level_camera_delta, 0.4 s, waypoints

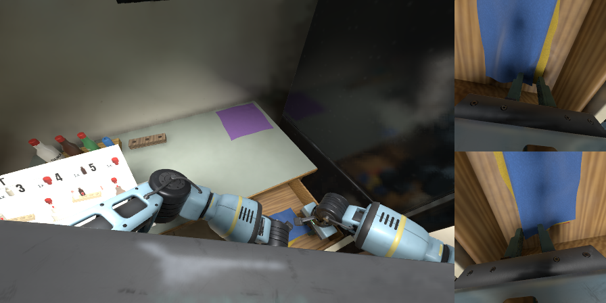R 319 702 192, 1 100 1, -40 0 92, 30. L 131 701 109, 1 100 -1, 39 -1 -92, 28. Base. Head 5 50. Camera 1406, 0 77 64, 100 0 0

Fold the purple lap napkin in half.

R500493500 L500493500500500500502
